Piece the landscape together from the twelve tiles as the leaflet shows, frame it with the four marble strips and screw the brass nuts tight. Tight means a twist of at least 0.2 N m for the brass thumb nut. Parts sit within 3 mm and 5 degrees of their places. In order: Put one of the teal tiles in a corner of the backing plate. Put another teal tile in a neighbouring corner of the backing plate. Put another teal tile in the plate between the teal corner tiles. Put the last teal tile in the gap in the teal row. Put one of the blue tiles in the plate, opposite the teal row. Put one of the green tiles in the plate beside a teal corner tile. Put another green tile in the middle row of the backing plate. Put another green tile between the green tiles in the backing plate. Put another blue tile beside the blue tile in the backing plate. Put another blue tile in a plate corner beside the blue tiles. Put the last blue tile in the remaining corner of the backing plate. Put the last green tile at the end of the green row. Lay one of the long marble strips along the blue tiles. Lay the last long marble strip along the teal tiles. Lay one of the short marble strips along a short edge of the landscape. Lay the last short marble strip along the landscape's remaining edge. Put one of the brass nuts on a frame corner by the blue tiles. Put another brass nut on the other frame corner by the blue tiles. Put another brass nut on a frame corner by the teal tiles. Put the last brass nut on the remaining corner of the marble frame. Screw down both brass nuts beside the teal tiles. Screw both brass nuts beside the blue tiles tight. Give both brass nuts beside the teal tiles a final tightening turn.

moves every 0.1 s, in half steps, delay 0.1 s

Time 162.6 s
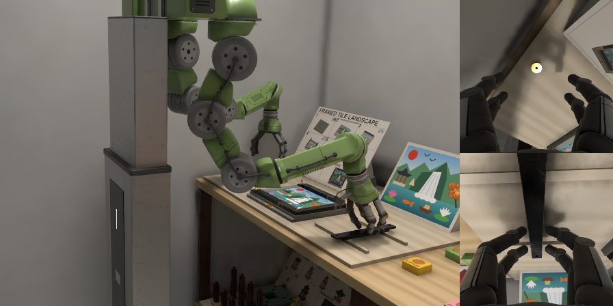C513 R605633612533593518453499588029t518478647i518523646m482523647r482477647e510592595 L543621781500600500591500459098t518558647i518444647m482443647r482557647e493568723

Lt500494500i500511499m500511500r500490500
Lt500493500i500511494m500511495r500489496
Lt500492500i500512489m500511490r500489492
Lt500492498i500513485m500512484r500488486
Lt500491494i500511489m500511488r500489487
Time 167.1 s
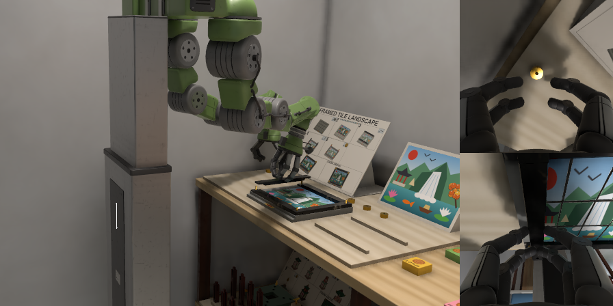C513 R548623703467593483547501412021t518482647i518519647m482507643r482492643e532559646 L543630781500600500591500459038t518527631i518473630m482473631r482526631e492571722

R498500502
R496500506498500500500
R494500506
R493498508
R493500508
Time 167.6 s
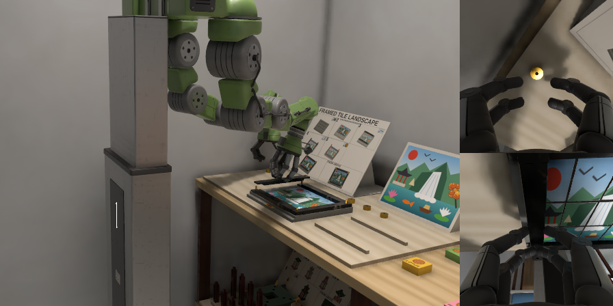C513 R548624705467593482547500412021t518482647i518519647m482507643r482492643e532558648 L543630781500600500591500459038t518527631i518473630m482473631r482526631e492571722

R493498508
R494500506
R494500506
R496502506
R496504504
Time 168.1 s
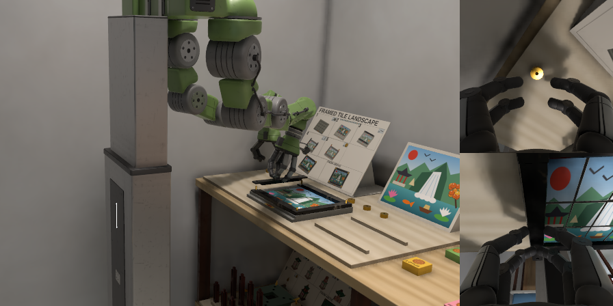C513 R546625707467593482547500412021t518482647i518519647m482507643r482492643e532558649 L543630781500600500591500459038t518527631i518473630m482473631r482526631e492571722

R496506500
R498508498
R498508498
R498508498
R498510498
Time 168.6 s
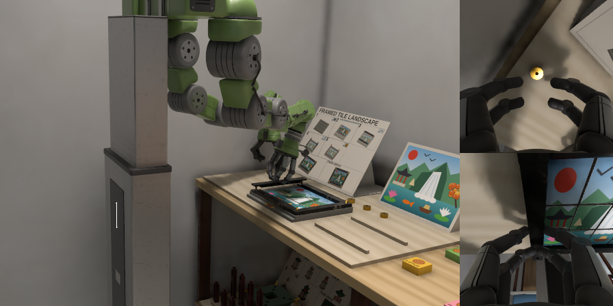C513 R546627708467593482547500412021t518482647i518519647m482507643r482492643e532559650 L543630781500600500591500459038t518527631i518473630m482473631r482526631e492571722

R500510498
R500508498
R498508498
R498508498
R498508496
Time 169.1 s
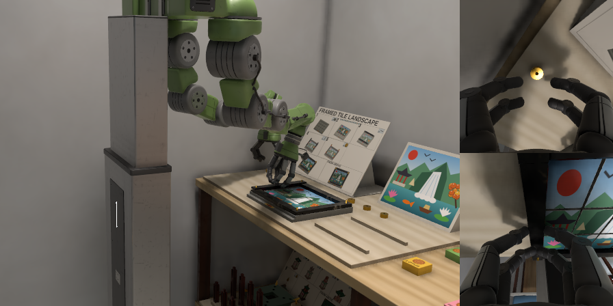C513 R546630708467593482547500412021t518482647i518519647m482507643r482492643e532561651 L543630781500600500591500459038t518527631i518473630m482473631r482526631e492571722

hold
hold
L498516496500500498500
L498534494
Rt500508497i500489496m500500501r500500501 L498544494
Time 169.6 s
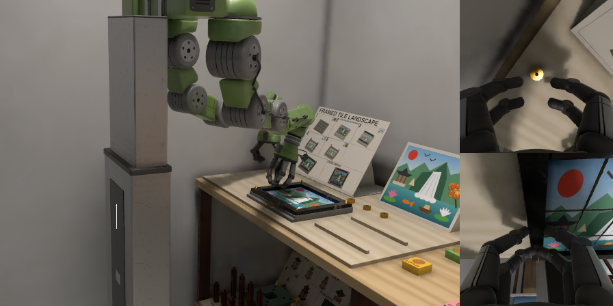C513 R546631708467593482547500412021t518482647i518519647m482507643r482492643e532561651 L543633781500600500591500459038t518527631i518473630m482473631r482526631e492572722

L500542494502498500500
L498536496
Rt500507497i500490497m500501500 L498524496
Ri500491497r500499500 L498512498500500498500
Rt500506498m500502500r500498500
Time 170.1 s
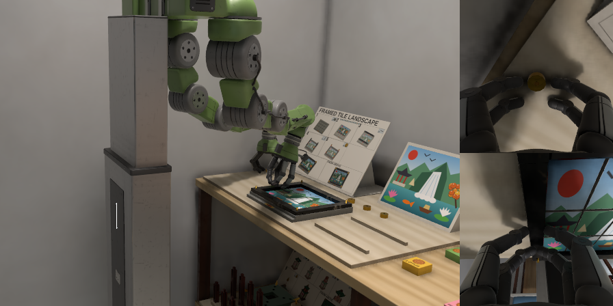C513 R546631708467593482547500412021t518482647i518519646m482508644r482492644e532561651 L543642780500600500592500460038t518527631i518473630m482473630r482526630e492575721

Rt500507498i500490497m500501500r500499500
Rt500509497i500488496m500498499r500502499
R500500498t500507498i500490497 Lt500497500i500502500m500502500r500497500
Rt500502499i500497499m500499500r500501500 Lt500492500i500508500m500508500r500492500
Rt500499500i500501500m500502501r500498501 Lt500493500i500506500m500506500r500494500
Rt500498500i500501500m500503501r500497501 Lt500498499i500504499m500504499r500496499
Rt500498500i500502500m500504500r500496500 Lt500497498i500507497m500507497r500493497
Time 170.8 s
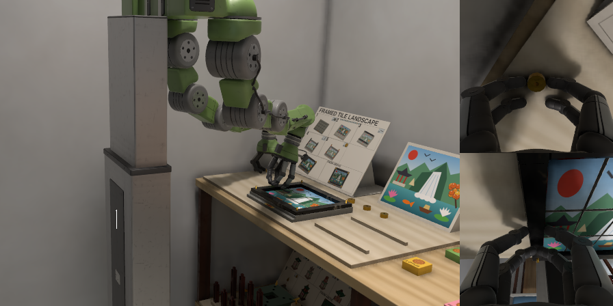C513 R546631708467593482547500412023t518481647i518520647m482508643r482492644e532561651 L543642780501600500592499460027t518521631i518478630m482478630r482521630e492575722

Rt500498500i500503500m500504500r500496500 Lt500495497i500509496m500509496r500491496
Rt500497500i500504500m500504500r500496500 Lm500508497
Rt500498500i500505500 Lt500494498i500508497m500506498r500494498
Rr500498500 Lt500493498i500509497m500504499r500496499
Ri500503500m500501500 Lm500504500r500496500
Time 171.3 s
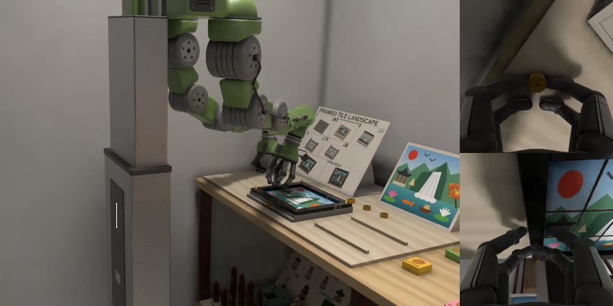C513 R546631708467593482547500412030t518477647i518524646m482513644r482486644e532561651 L543643780501600500591499460021t518519629i518482629m482488626r482512626e492575721

R498494498 L498494498t500492498i500511497m500503500r500497500
R498478498 L498476498i500511496
R505458492502502500500i500498500m500505501r500495501 L500452496
R532452472502504496500i500497500m500506502r500494502 L505420484t501494497i500510496m500499501r500501501
R562456451505508492500m500507502r500494502 L509406465500502500500t501495498i500508497m500498502r500503502
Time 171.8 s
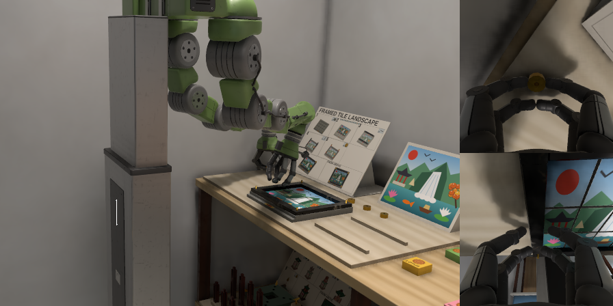C513 R546627708467593483546500411033t518477647i518526646m482515644r482485644e532560650 L543638780501600500592499460020t518518631i518482630m482492626r482508626e492574721

R581472436505512490500r500496502 L521424431500504502500t500496498i500507497m500496502r500504502
R592488431505514488500m500503501r500497501 L534456400500506502500t500497498i500506498m500496502r500504502
R596498431503512488500 L541480387500508502500i500505498m500496501r500504501
R596500431503512486500 L541492385498508502500
R594500431503514486500 L541498383498506502500i500506497m500499500r500501500
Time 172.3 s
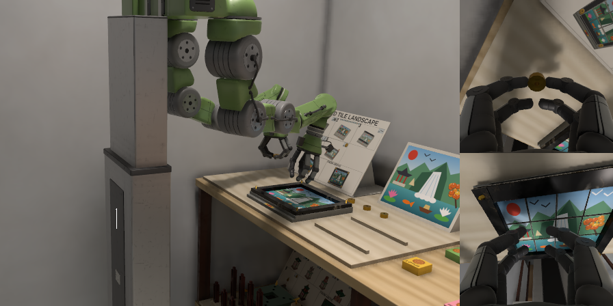C513 R568621693474596491537501407030t518477647i518523646m482522646r482478647e537560637 L549622761501600501590500456021t519519631i518482631m482488628r482512629e491574711

R592500431503514486500 L541500381498506500500t500495497i500508496m500503499r500497499
R591498433503512486500 L539500383498508500500t500493497i500510495m500505498r500495498
R594498431503512486500 L539498383498508500500i500511495m500505498r500495498
R596498431503514484500 L539500387498506500500
R593500433503514484500 L534506396498506500500i500510495
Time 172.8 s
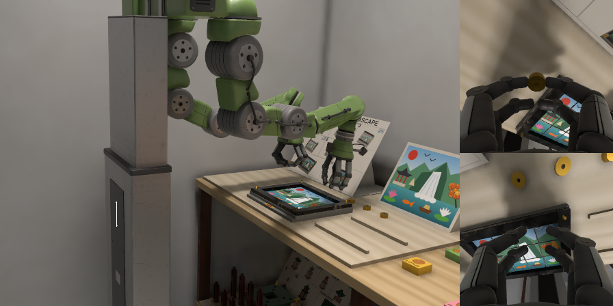C513 R594621676485599497525501403030t518477647i518523646m482522646r482478647e544562628 L560622731500600501587500450020t519518630i518482630m482490627r482509627e492576698

R591500433503514486500 L524514426i500509496m500499500r500501500
R591502435501512486500 L513518457t500495498i500508497m500498501r500502501
R583516442501512486500 L503514482i501507497m500497501r500503501
R568530451501510488500 Lt499496498i501506498m500497502r500503502
R538538471501506492500
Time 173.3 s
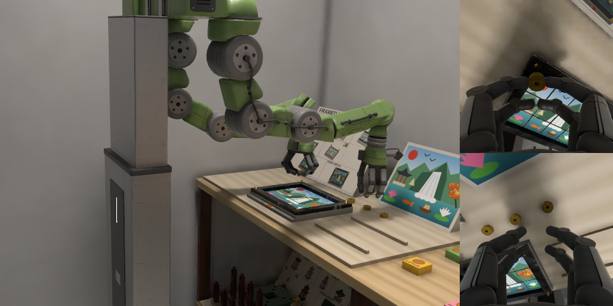C513 R619623658496600500513501401030t518477647i518523646m482522646r482478647e553563621 L567626714500600500585500448021t519518631i518482630m482490627r482510627e493578692

R513538491 Li501505498m500498501r500502501
R498524500 L498498500500502500500t500497498i501506497
Li501506497
R496500500500500498500 Lt501496498i501507497
Lt500495498i501508496m500502499r500498499
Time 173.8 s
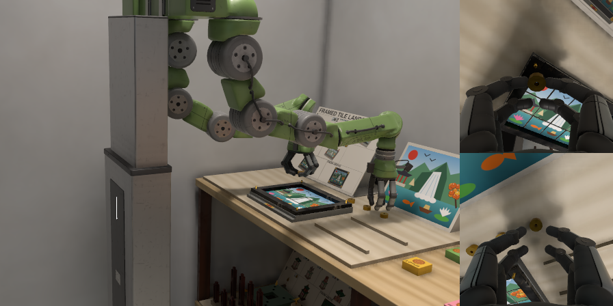C513 R624630655499600500510500401030t518477647i518523646m482522646r482478647e555565620 L567626714500600500585500447021t518519631i518482631m482487629r482513629e493578692

R498498500m500501500r500499500 Lt500494497i501509495m500503498r500497498
Rt500493502i500507502m500508502r500492502
Rt500479504i500523505m500524505r500476505 Li501509496
Rt500463502i500540502m500540502r500462502 Li501508496
Rt500461498i500539498m500542497r500460497
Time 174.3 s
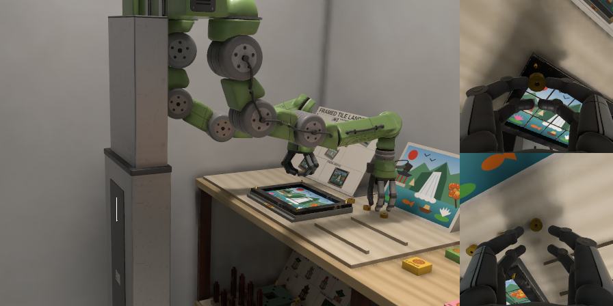C513 R624630655500600500510500401048t518468649i518532649m482532649r482468649e555565620 L567626714500600500585500447021t518518631i518482630m482490627r482510627e494578692

Rt500471496i500529495r500471495
hold
hold
Rm500502500
hold
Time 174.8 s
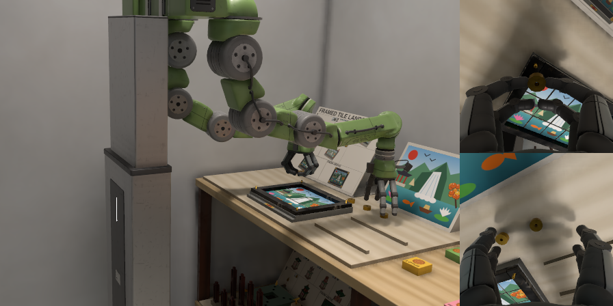C513 R624630655500600500510500401126t518427647i518574646m482573647r482427647e555565620 L567626714500600500585500447021t518518631i518482630m482490627r482510627e494578692

Rt500510499i500494500m500493500r500506500 L502506506
R498500500t500512500i500488500m500488500r500512500 L507520517i501508497m500499501r500501501
R498502500498500500500t500511500i500488500m500489500r500512500 L508528521
R498502500t500507500i500488500m500489500r500511500 L505526514t500495498i501507497
R498502500t500506500i500488500m500489500r500511500 L502520506i501507497
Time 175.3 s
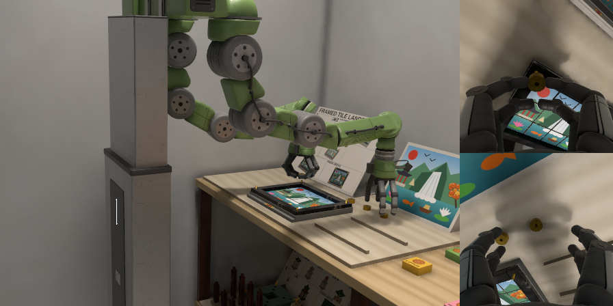C513 R624631655500600500510500401109t518438647i518563647m482563647r482438647e555565620 L568630717500600500585500447021t518518631i518482630m482489628r482510628e495579694

R496502498t500505500i500488500m500489500r500511500 L498516500i501507497m500499500
R496502498t500505500i500488500m500489500r500511500 L496512498t500496498i501507497r500501500
R498504498t500506500i500488495m500489497r500512496 Li501507497
R500504500t500508499i500488490m500489492r500512491 Li501508497
R498504500t500509500i500487485m500488487r500512486 L498500500t500495498i501508497m500501500r500499500
